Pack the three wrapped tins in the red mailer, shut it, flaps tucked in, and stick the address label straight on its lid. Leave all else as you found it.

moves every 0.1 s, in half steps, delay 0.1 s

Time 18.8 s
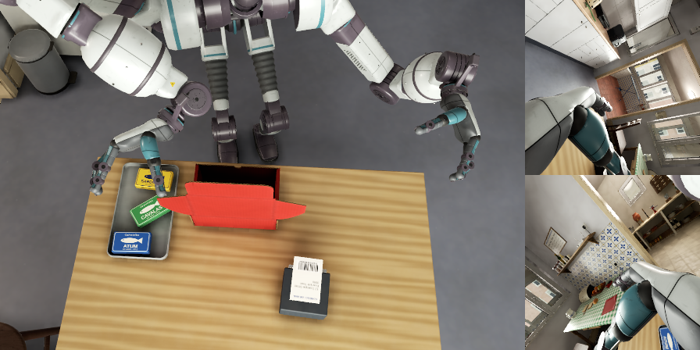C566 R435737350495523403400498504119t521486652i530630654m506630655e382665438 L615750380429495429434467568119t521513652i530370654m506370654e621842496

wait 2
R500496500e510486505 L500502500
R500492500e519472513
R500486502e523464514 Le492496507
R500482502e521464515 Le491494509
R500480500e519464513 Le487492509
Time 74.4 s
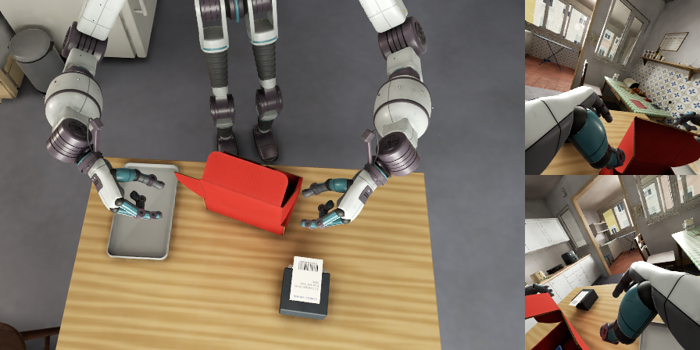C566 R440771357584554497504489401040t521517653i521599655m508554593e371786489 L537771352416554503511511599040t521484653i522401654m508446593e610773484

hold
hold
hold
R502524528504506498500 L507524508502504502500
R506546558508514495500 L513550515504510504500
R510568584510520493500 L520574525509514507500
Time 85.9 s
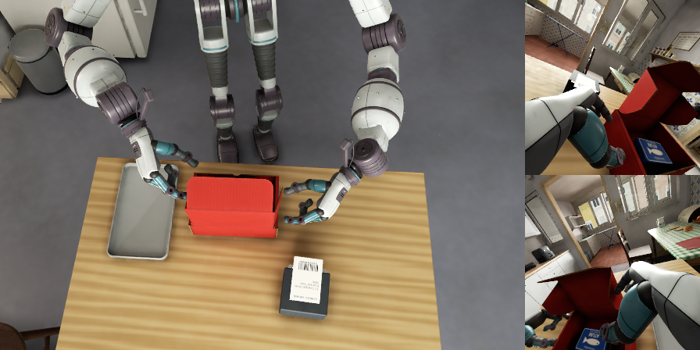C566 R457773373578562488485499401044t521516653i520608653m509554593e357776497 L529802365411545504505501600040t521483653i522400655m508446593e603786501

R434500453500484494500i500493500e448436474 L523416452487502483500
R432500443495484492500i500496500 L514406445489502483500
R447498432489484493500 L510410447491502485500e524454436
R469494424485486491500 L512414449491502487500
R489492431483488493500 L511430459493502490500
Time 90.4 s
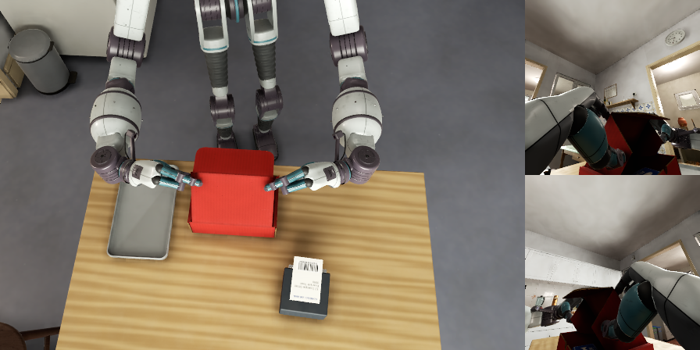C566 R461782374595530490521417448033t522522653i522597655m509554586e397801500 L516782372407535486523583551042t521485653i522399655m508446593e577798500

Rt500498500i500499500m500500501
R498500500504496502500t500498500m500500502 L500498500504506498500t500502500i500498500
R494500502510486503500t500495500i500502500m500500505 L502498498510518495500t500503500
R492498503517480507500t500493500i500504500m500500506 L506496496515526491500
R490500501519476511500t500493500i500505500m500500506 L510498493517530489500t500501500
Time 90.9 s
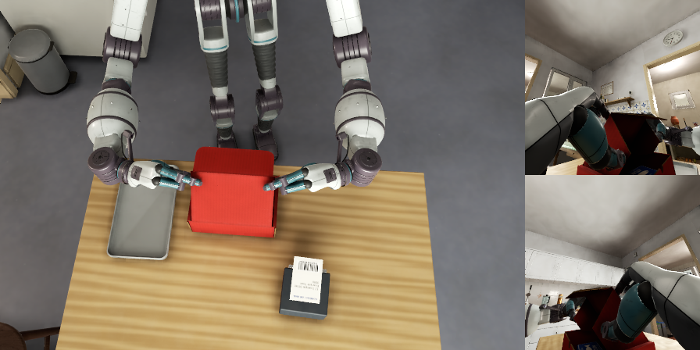C566 R460782375595532497525420446037t521519653i521600655m509554588e395800499 L516782372407537495529580552045t521487653i521397655m508446593e579797497

R492496505523480514500t500494500 L508496495521526486500
R495494508527488516500i500501500 L506494500527516482500e554462468
R495492510529500518500t500499500 L502490506529502478500
R499490512531508518500i500498500 L501488512529492478500
R501490512531514520500e423454515 L499488512529488478500
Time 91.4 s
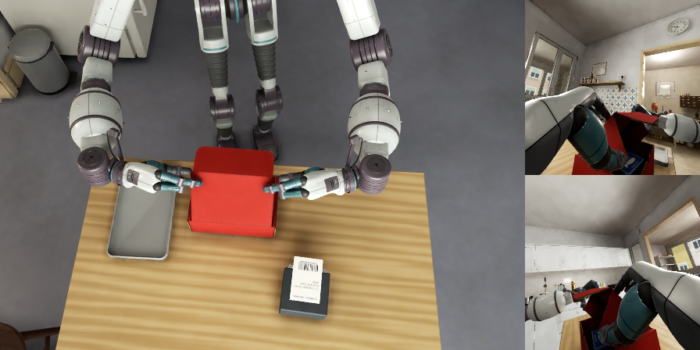C566 R458781377589542515540438433047t521512653i521606654m509554593e380792493 L518781373414548517547562563046t521488653i521397655m508446593e591787487

R501490510533514520500i500496500 L499488508531486478500
R498488506533512520500 L498486504533488480500
R500490504535510518500 L498488502533490480500
R502490502535508518500i500496500 L498488500533492480500
R502488500535506518500i500495500 L498486500533494480500
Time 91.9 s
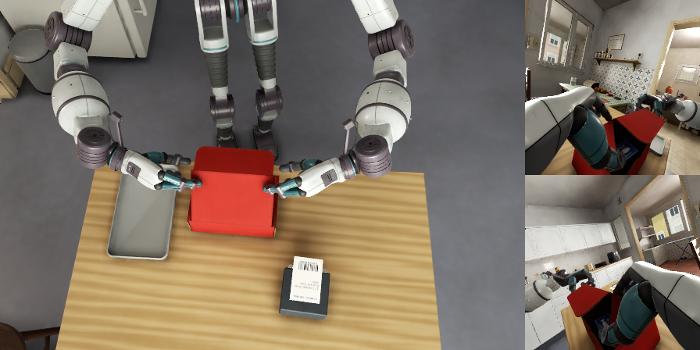C566 R458779379583551521541469414046t521513653i521605654m509554593e360778493 L518778375422558524549532581046t521488653i521397655m508446593e605780488

R500488498535506518500 L496488498535496480500
R500488496535504518500i500496501 L498488496535496480500
R502490494537504517500 L498488494535496480500
R502490494537502517500 L497488492535498480500
R502490494537500517500 L497488490535500480500
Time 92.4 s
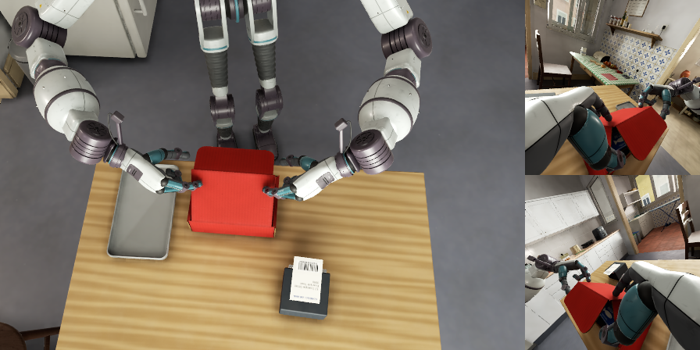C566 R459776379577554535539504408045t521513653i522602655m509554593e348762482 L518776375432561540548496588046t521488653i521397655m508446593e612768479

R501488490535500518500 L495488490535502480500
R501490490535502516500 L495488490533498482500
R503490492533508516500i499499499 L493490492531492482500
R506492498529518512500 L492492497525482486500
R508494505519528507500i499500499 L490492505518472493500
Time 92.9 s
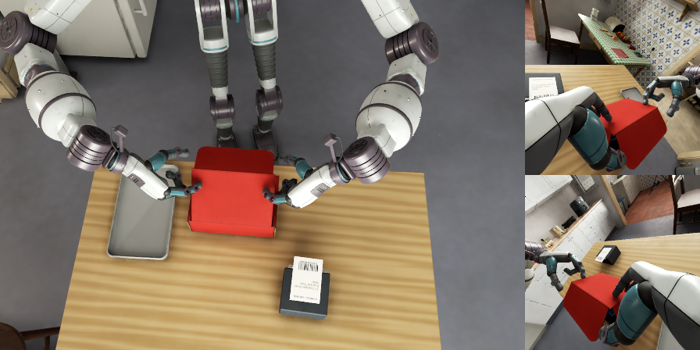C566 R459773377571550549533537413045t521512653i522601655m509554593e347753468 L517773373440557556542463583046t521488653i521397655m508446593e611758466

R511496511510536503500 L491496511510464497500
R511498513504540502500i499501500 L491496513504460498500e531508542
R513498513500540500500 L491496511500460500500e529508544
R513500511498540500500i500501500 L491500511498460500500
R511504511490532499500 L491504511490468503500
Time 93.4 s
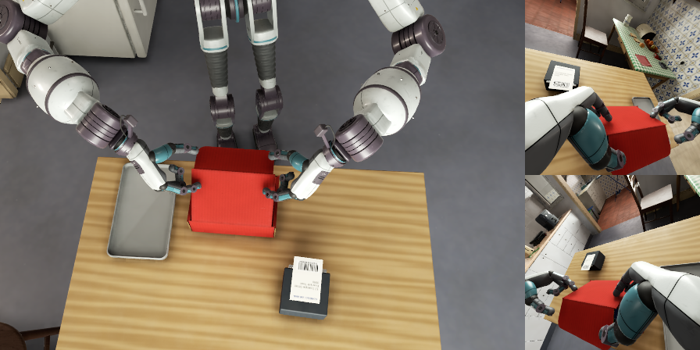C566 R462772378583549527504543410045t521512653i521603654m509554593e341748473 L514772375426556537513457589046t521488653i521397655m508446593e616759472

R509506511478520500500 L493504513476480502500
R505508514470510500500 L497508512470492502500
R503506512472504502500 L499506512472498502500
R503504508480500501500 L500506506480500501500
hold
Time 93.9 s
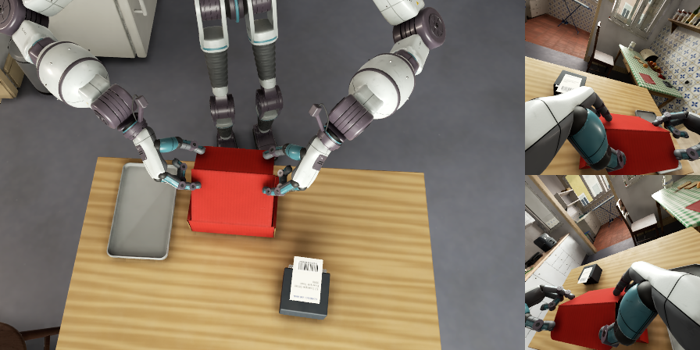C566 R463774380585553506491525404046t521512653i521604654m509554593e339750483 L513773377421560516501475597046t521488653i521397655m508446593e620764484

hold
R500502500i500498500
hold
Ri500498501 L500500502
hold
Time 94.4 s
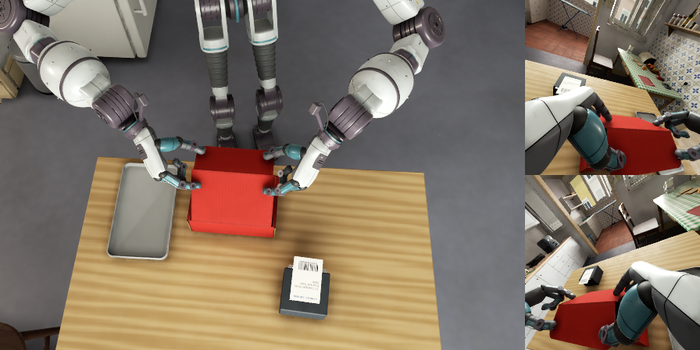C566 R464774380585553505491523403046t521512653i521604654m509554593e339751485 L513774376421560515501478597046t521488653i521397655m508446593e620765486

L500500502
Ri500498500
Rt500503500
R502502500500500500500t500507500i500495500m500500497
Rt501508500i501494500m500499496
R502502502498500500500 L500500500498500500500t500498500i500501500
R500502502488500501500t500506500i501494500m500500496 L500502500488500501500t500494500i500505500
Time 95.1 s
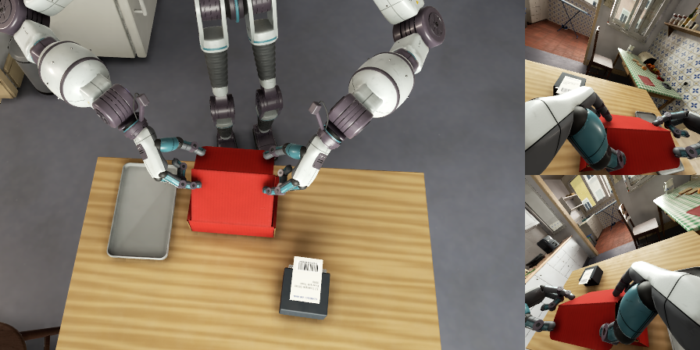C566 R464774380585553505491522403040t522517653i521602655m509554590e339751485 L513774377421560515501478597046t521488653i521397655m508446593e621765486

R500506502476502502500m500500496 L500506500474500500500t500491500i500508500
R500510502466504502500t499509499i500491499m500500496 L500510502466498500500t501500500i500505500
R502510502460504503500t499509499i500491499m500500496 L500510502462498501500t501497500i501503500m500500499
R502512502460504503500t499510499i500491499m500500496 L498510502462500501500t500501500i500502500m500499500
R500512502460504503500t500509499i501491499m500500496 L498512502460500501500t500496500i500504500
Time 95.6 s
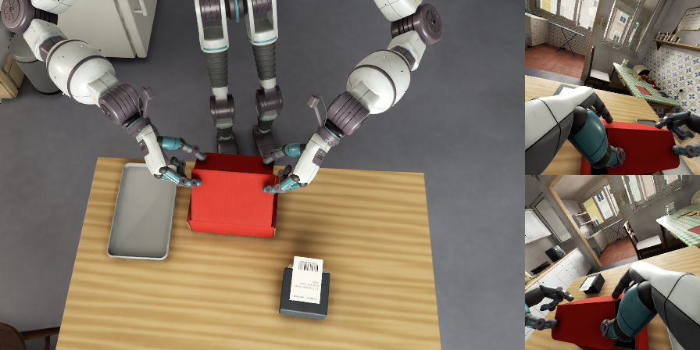C566 R464776380584554492490501401029t522524653i522594655m509553584e342758493 L513775376421562501501499600037t522482653i521403655m508446593e621769494

R500514502460504505500t500508499i501492499m500501497 L500514504460498503500t500496500i500504500m500500501
R500512504460502505500t500506499m500501498 L500516506460498503500t500495500
R500512506460502505500t499503500i500496500m500502499 L501514508460498501500t500498500i500504500m500501500
R500514506460502503500t499501500i500498500m500501501 L501514508462498501500t500495499i501507499m500500497
R501522508460502503500t499499500i499500500m500500503 L499520510462498503500t499500500i500501500m500500499
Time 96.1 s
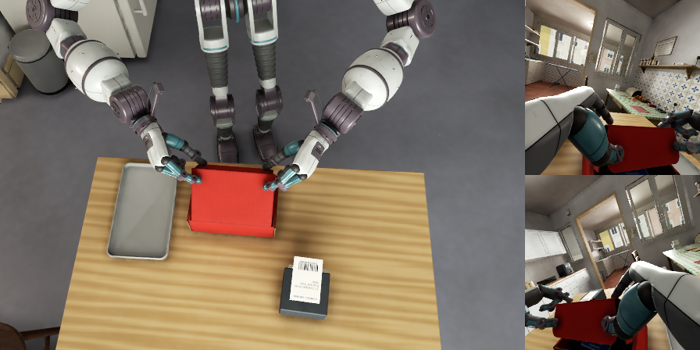C566 R464778380581552472489467406022t523530652i522589654m509555580e350771508 L513778376421558480501534594030t522477653i522408655m509446593e620774505

R501528512458502505500i500501500m500499504 L499528512460500503500t499500500i500497500m500500501
R503536516460502505500t498498500i500502500m500499505 L499538516462498501500m500500502
R503540516462502505500m500500505 L503540518464498501500
R501536514470502502500t499498501m500500504 L499538516472498502500t499500500
R501530510478502502500m500500503 L501528510478498502500
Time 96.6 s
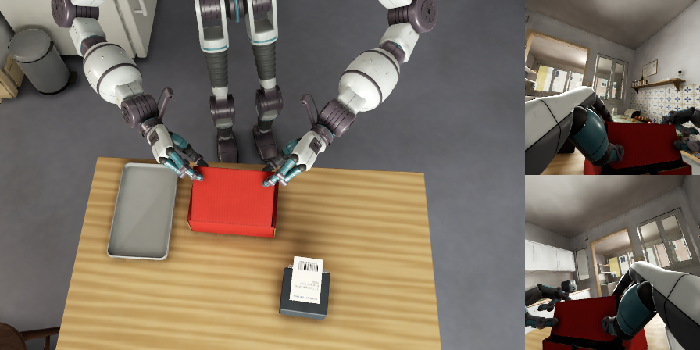C566 R464785383579543455490437423023t523529653i522591654m509554586e362781521 L513785379422548461500563578029t522476653i522408655m509446593e623773511

R500518504486502501500m500500503 L498520506488500501500
R500508500i499500500
Rm500500502
Lt499499500
hold
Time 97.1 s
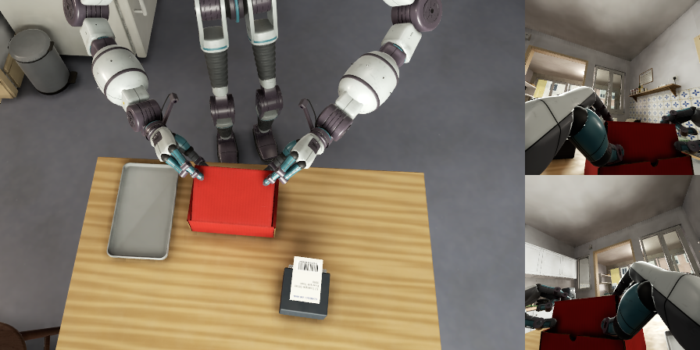C566 R464789385578538450490429430026t523527654i522592655m509554590e367784526 L513788381422543455499571571029t522477653i522407655m509446593e624772511

Lt498499500
Rt499500500m500500501 L500500496
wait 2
L498502498
hold
Lt499500500
R500502500508500499500 L500502500506500500500t499504500i499497500
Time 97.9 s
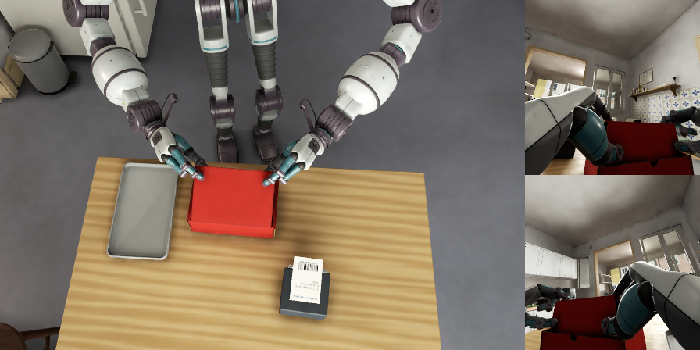C566 R464789385578538450490429430026t522527654i522592655m509554591e367784525 L513788380422543456499571571029t521476653i522407655m509446593e624772510

R500500504520498499500t501500500 L500500502518500499500t499507500i499494500
R501500508530498496500t500499500i500501500 L500498506530502500500t499508500
R499500508536498495500t500499500 L501498508536502499500t499506500i500497500
R501504510540498495500t500498500i500501500 L501502508538502499500t500502500
R501510508540498495500t500498500 L501508508540502499500t501499500
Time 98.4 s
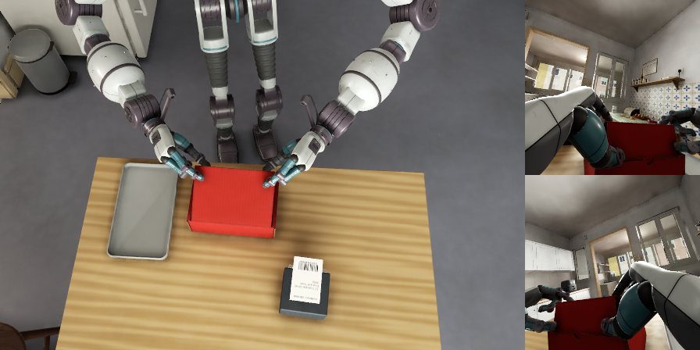C566 R464789386579544458489443418028t523526654i522595655m509554592e361780524 L513789382421551465500557583039t520484653i521402655m509446593e623774513

R501520508538498497500t500494500i500503500e462468471 L500518506538502499500
R501530508536498497500t500493500i500505500m500500501e466470470 L502530506536500499500
R500538506530500498500t499494500e474478474 L502536504530500500500
R500542502522500498500i499504500e487488483 L500538502520500499500
R500532500512500499500 L500530500510500499500
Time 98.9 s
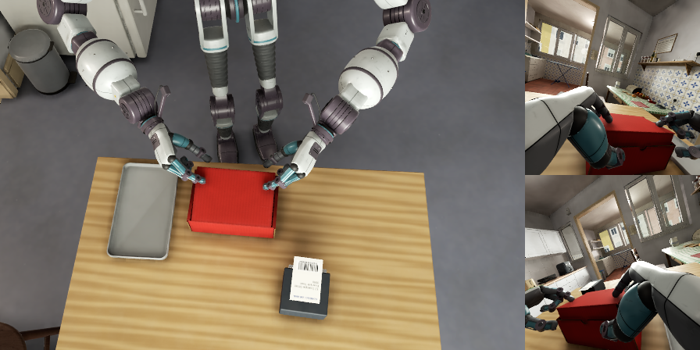C566 R465794389582552475488472405037t522519654i522600655m509554592e353773517 L513794384421559484500527596039t521483653i521402655m509446593e619778514

L500514500504500500500
hold
Ri499500499
Ri499499499
hold
R500496498t500502499i500498500 L500494500t500498500i500502500
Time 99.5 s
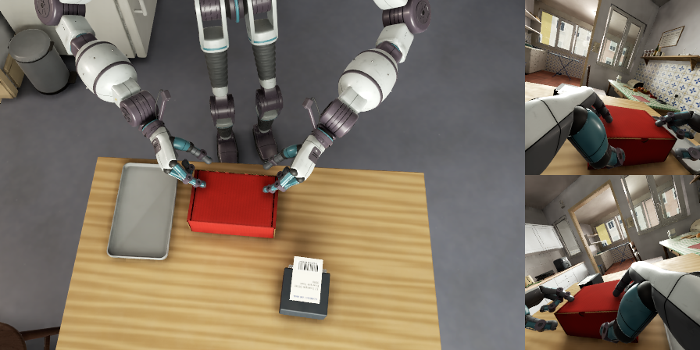C566 R465798389582553477488477403040t522518654i521602654m509554592e352773516 L513798385421560487501523597039t521483653i521402655m509446593e619778513

R500480496502500500500t500506500i501495501 L500468500t500495500i500505500
R499462490t500509500i501492501 L506440496496498498500t500492500i500508500
R496460476506498502500t500510500i501490500 L523436478488492495500t500489500i501510500
R495472460510498505500t500510500i501489500 L543454457481486491500t500489500i501511500
R494484446514498505500t500509500i501489500 L560482436477482490500t500490500i501505500
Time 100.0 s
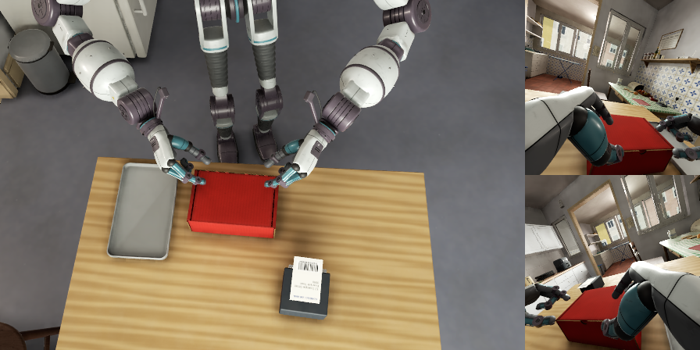C566 R464793387582553479488479403027t522526653i522593655m509554592e350771512 L515789383422560482499526596027t521475653i522409655m509446593e619778513

R496490442514496505500t500509500i501489500 L570506419473480490500t500497500i501505500
R496492442514496505500t500510500i501489500 L570530415471480492500t500497500i500504500
R494492444514498505500t500500499i500498500 L566544415471480492500t500498499i500504499m500500499
R494492448512498505500t500504499i501495499m500500498 L560554418469480490500t500499500i500501500m500499500
R495490452510498505500t500501500i500498500m500500501 L554556416469480490500t500499500i500501500m500499500
